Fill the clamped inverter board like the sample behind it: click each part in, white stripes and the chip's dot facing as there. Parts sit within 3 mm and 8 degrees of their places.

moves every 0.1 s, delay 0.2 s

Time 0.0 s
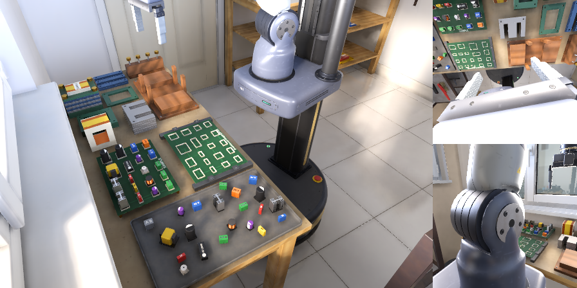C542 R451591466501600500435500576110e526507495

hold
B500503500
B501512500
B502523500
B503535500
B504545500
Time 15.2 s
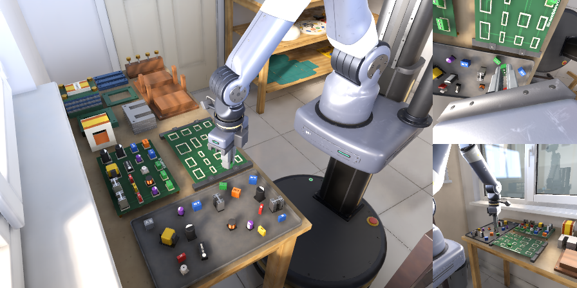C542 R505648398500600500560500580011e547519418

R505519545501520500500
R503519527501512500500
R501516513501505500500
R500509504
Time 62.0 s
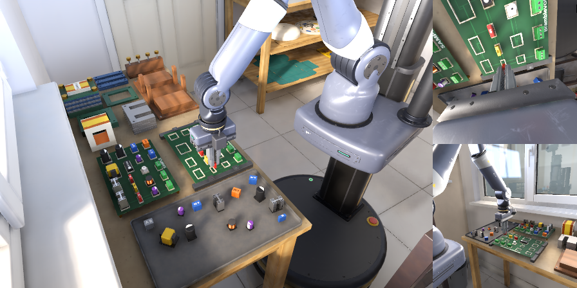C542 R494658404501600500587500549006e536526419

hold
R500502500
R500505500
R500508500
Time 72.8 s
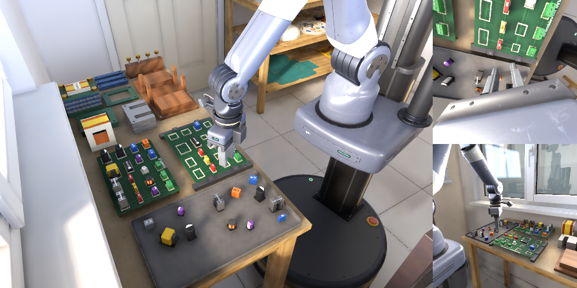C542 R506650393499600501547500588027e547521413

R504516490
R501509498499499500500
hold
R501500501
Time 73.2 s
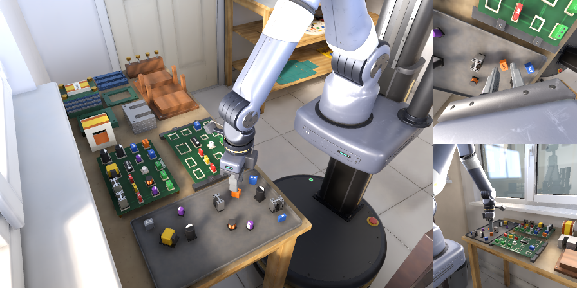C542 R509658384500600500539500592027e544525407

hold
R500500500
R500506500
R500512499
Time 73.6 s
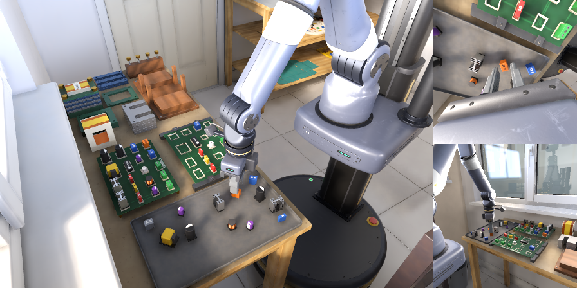C542 R509659384500600500539500592027e544525407

R500513499
R500511500500500500473
R500507501
hold
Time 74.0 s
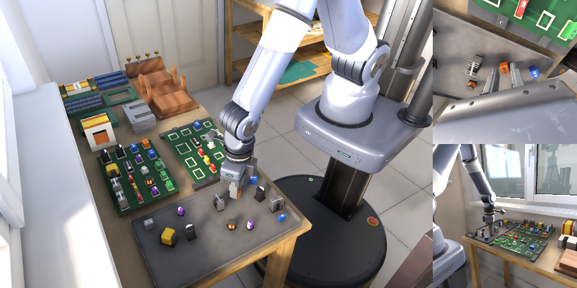C542 R509664383500600500539500592025e541529404

hold
R501498501
R500492504
R498485509500502500500
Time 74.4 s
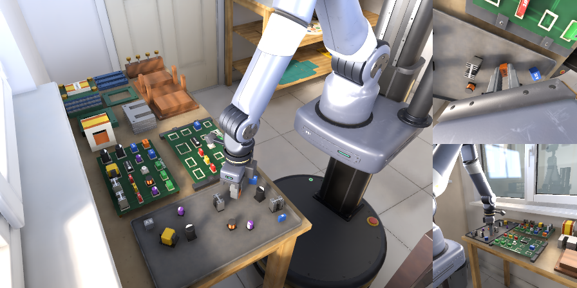C542 R509665384500600500539500592015e540529404

R494480524500506500500
R490478540500510500500
R487482551500513500500
R485487556501515500500
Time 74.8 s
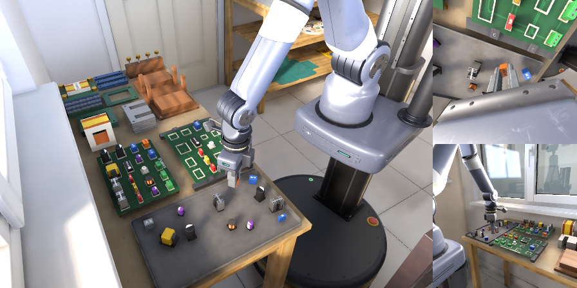C542 R507658391500600500544500590015e542525409

R484492559501515500500
R484495559501515500500
R484498559501515500500
R484500559501515500500
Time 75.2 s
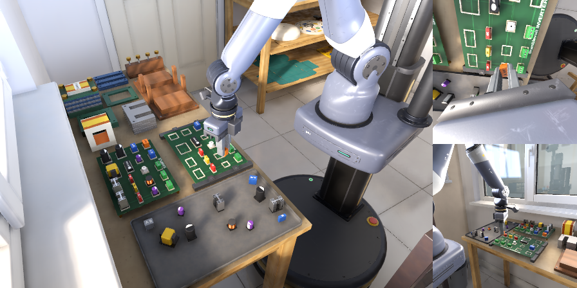C542 R500653418500600500565500576015e542520428

R484502559500516500500
R484505558500515501500
R486508553501513501500
R488511544501511500500
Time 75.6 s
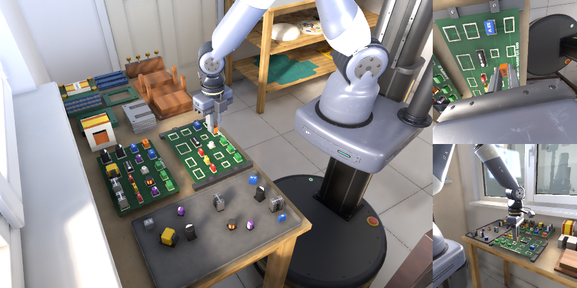C542 R494653440500600499579500561015e539521438

R491511529501508500500
R496510515501504500500
R499506506
hold
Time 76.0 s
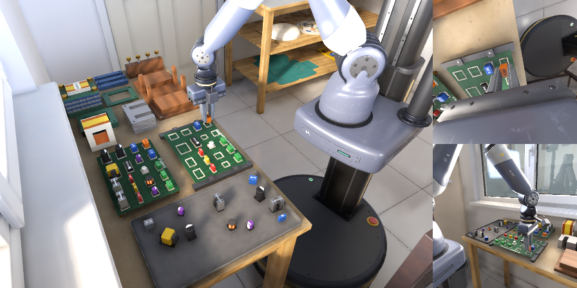C542 R489658456500600500587500549015e533526448

hold
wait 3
R500500499
hold
hold
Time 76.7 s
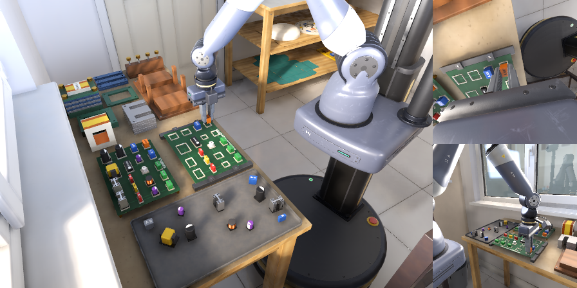C542 R489659457500600500587500549015e532527449

hold
R501503499500501500500
R501506499
R501508499
R501509500
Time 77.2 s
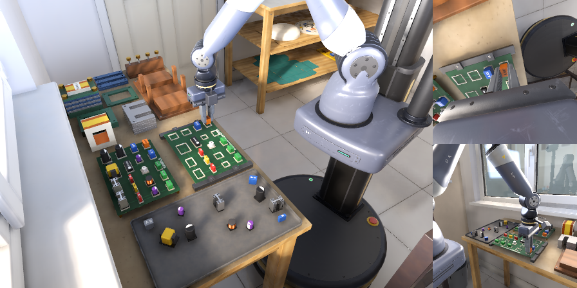C542 R489660457500600500588500548015e532527449

R500512500
R500517500
R501519500
hold
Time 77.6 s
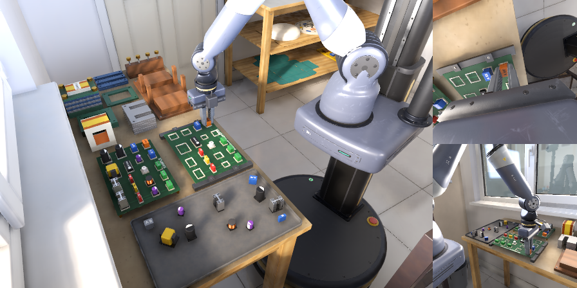C542 R489662457500600500588500548015e530529449

hold
R501509500
R501501499
R501500499
R501499500500500500510
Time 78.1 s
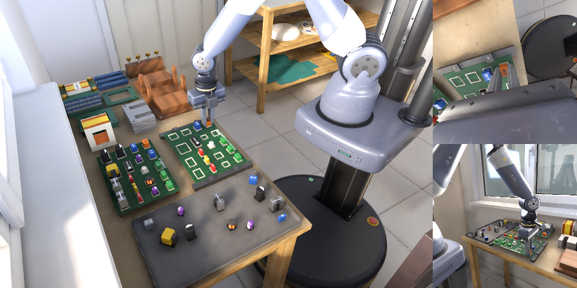C542 R489662457500600500588500548015e530529449

R501499500500500500509
R500499500
hold
R501499499
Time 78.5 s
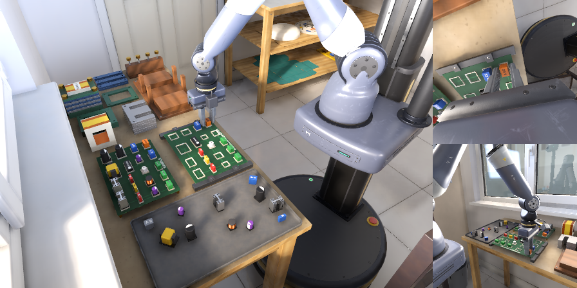C542 R489661457500600500588500548024e530529449

R503495494500498500500
R507490487500495500500
R515487472500489500500
R523488458500483500500
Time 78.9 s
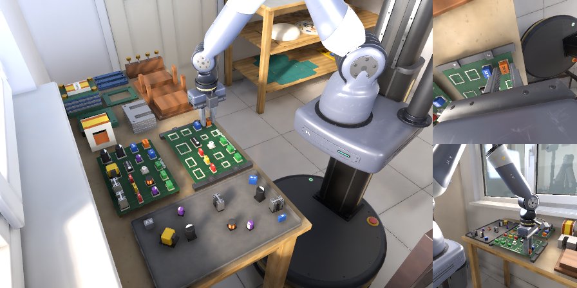C542 R490659454500600500586500551024e532527447

R528492449500480500500
R529495445500479500500
R530497443499478500500
R530499444499478500500
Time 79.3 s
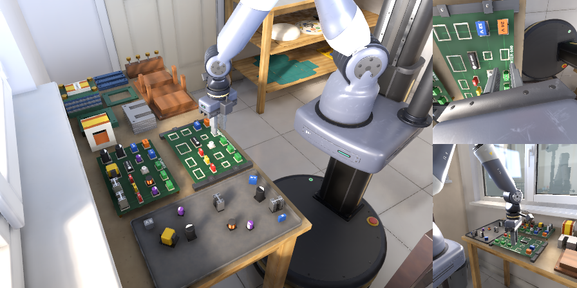C542 R500656436500600501571500570024e538522439

R530501444499478499500
R529502444500478500500
R527504449500480500500
R523506457499483499500
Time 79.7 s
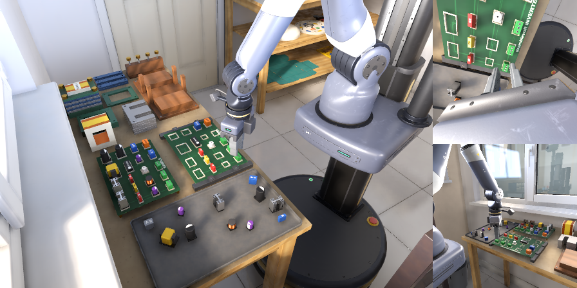C542 R514656409499600501541500591024e546519421

R516507470499488499500
R508507483499493500500
R503505493499497500500
R501502498
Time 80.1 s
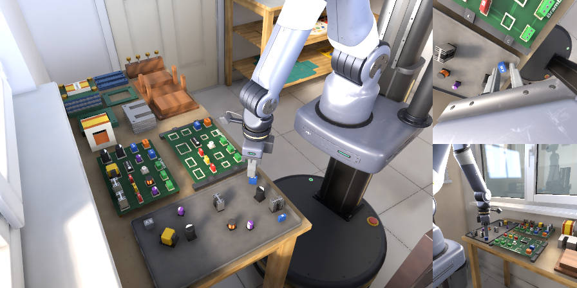C542 R521658395500600501523500597024e548521412

hold
hold
hold
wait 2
R499500501
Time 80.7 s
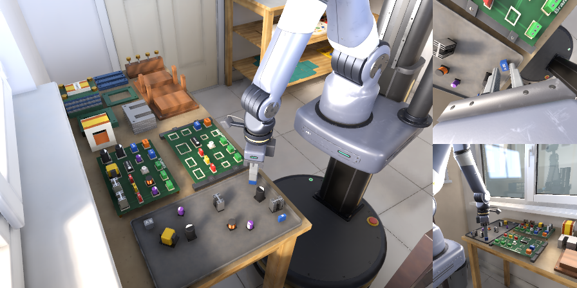C542 R522659395500600500522500598024e548521411

hold
R500499501
hold
hold
R501506500
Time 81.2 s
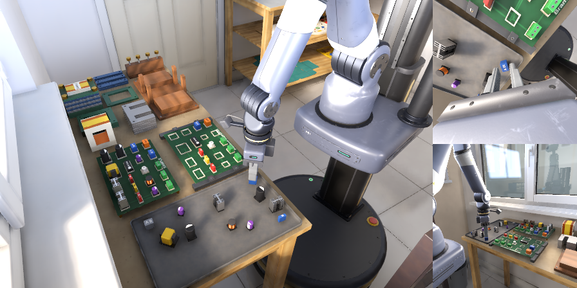C542 R521659395500600500522500598024e548521411

R501512500500499500500
R500514500
R500511501500500500476
R500506501
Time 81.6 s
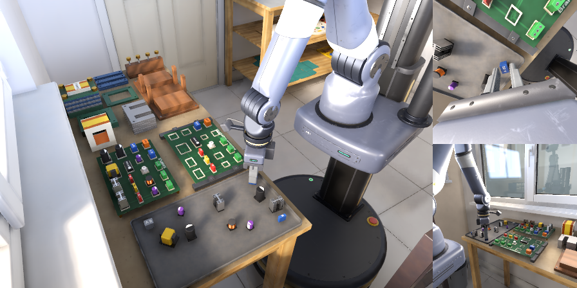C542 R521663395500600500521500598024e545524409

hold
hold
R500499501
R499492503500501500500
R496483509500504500500
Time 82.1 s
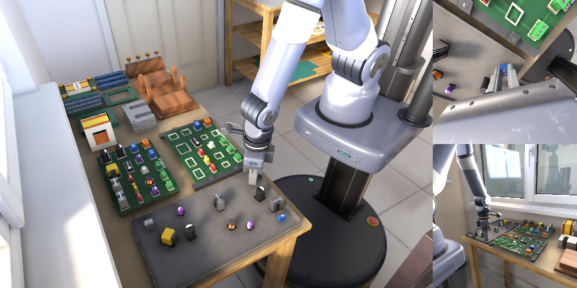C542 R521664395500600500522500598015e544525409

R488477526500512500500
R479476542500520500500
R473481553500525500500
R471489558500527500500
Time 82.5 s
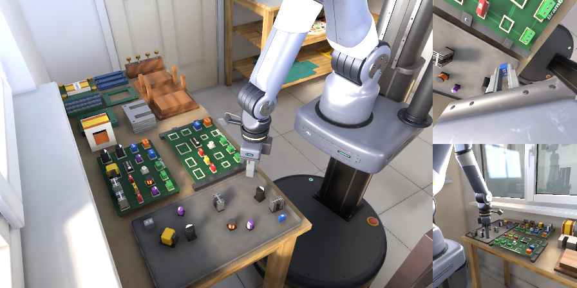C542 R519658400500600500530500595015e547520415

R469495561501529500500
R470501560501529500500
R471507555501527501500
R476511548501523501500
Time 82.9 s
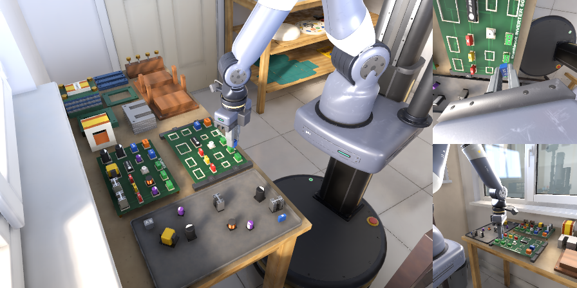C542 R507653424500600499565500576015e544518431

R483513533501515500500
R491512517501508500500
R496508507
hold
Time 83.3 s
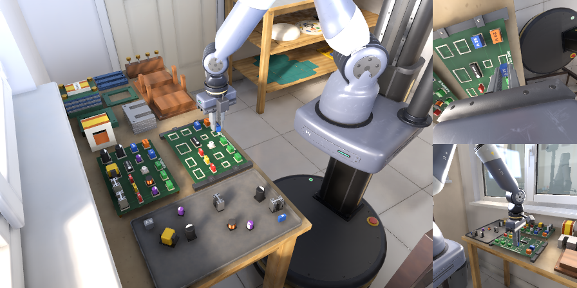C542 R496657444500600499586500551015e537523442

hold
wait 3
R501500499
hold
hold
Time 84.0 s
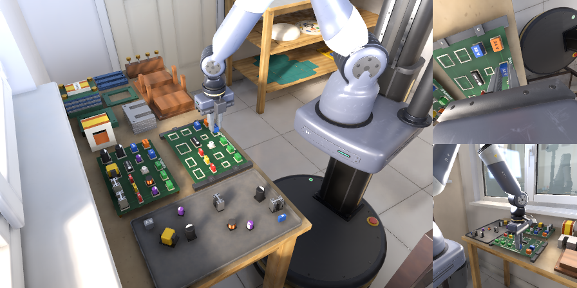C542 R495659445500600500587500549015e535524442

R501499500
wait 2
R500502500
R500505499500501500500
R501507499
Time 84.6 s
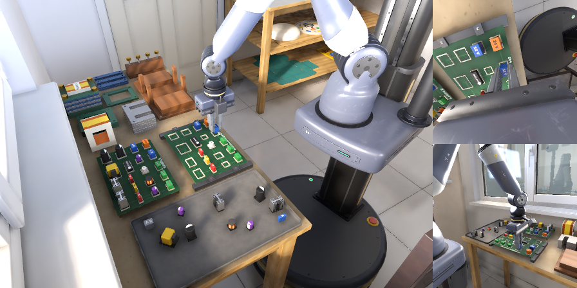C542 R496659445500600500587500549015e534525442

R501509500
R500512500
R500516500
R501517500
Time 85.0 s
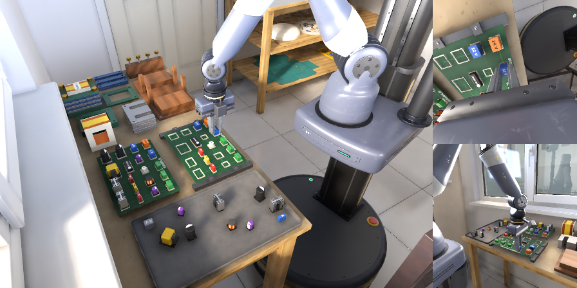C542 R496661445500600500588500548015e533526442

R501517500
hold
hold
R501509500
R501501500
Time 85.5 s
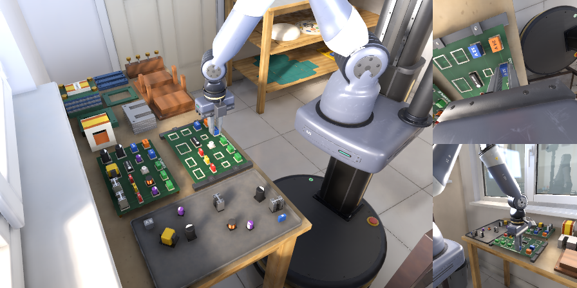C542 R496661445500600500588500548015e532526442

R501500500
R501500500500500500510
R501500500499500500509
R500499500
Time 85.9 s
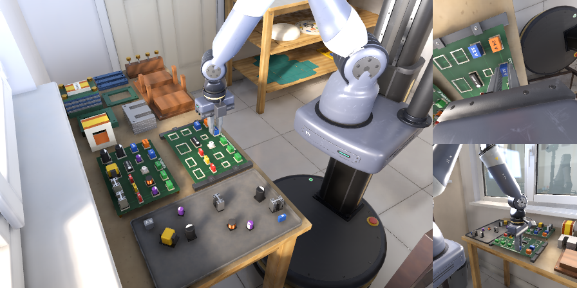C542 R496661445500600500588500548019e533526442

R500499500500500500500
R500498500
R500492500
R501485498
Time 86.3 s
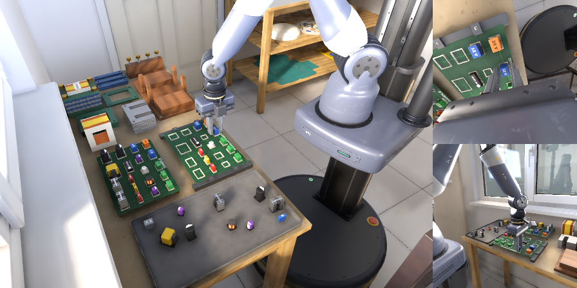C542 R496661445500600500588500548024e533526442

R504481489
R507481476500499500500
R510484459500498500500
R513487445500497500500
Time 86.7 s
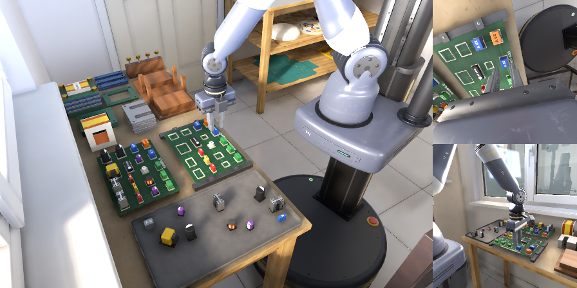C542 R496655441500600500588500548024e537522441

R515491438500497500500
R516494436499497500500
R516497437
R515499436499498500500
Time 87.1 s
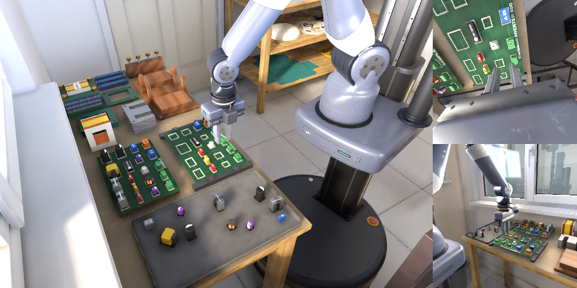C542 R503650414500600501585500552024e546518426

R515501437499497500500
R515503436499497500500
R515506436499497500500
R515508437499497499500
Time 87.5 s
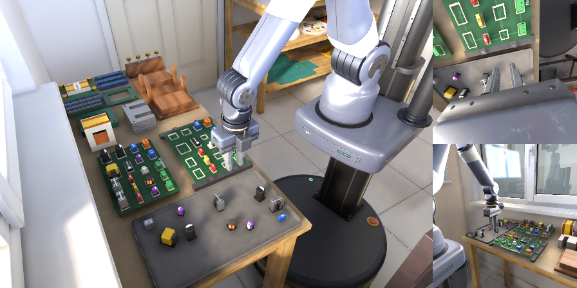C542 R509649391499600500583500555024e549519416

R514512444499498499500
R511515453499498500500
R507516468
R504513484
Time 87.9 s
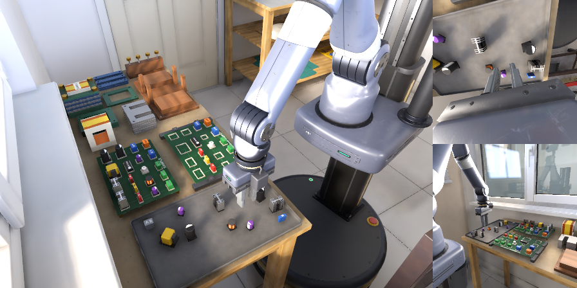C542 R515654365500600500581500558024e550524401

R501508495
R500502499
hold
hold
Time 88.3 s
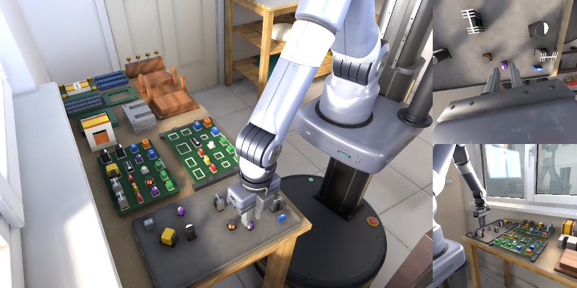C542 R517658358500600500581500559024e549529393

hold
hold
R500499502
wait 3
R500507500500499500500
R500513500
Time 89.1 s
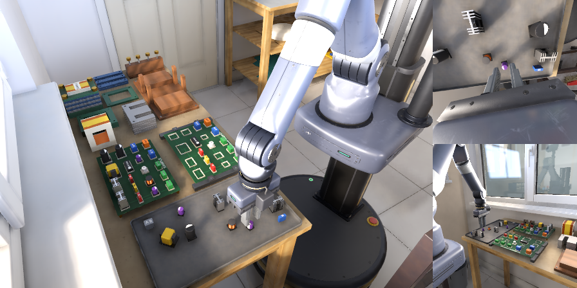C542 R516658359500600500581500559024e549529394

R500515500
R500512500500500500476
R500507500
hold
